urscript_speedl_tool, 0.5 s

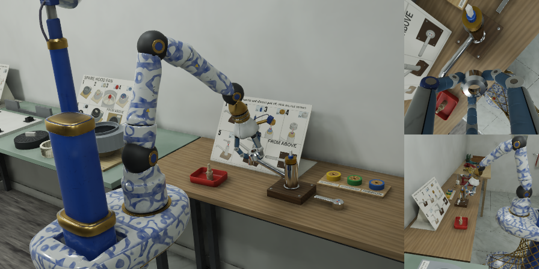R 130 703 1655, 26 95 16, -51 28 -81, 40, tips 0 -24 145, 26 15 146, -25 16 145. Camera 1659, -3 35 94, 100 9 0

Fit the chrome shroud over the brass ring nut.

speedl(in_tool([0.164, -0.121, 0.000, -0.35, -0.17, -0.24]), a=5)
rq_move(210)
set_thumb([0.000, -0.003, 0.003])
set_index([-0.001, 0.003, -0.001])
set_middle([0.000, 0.000, 0.000])
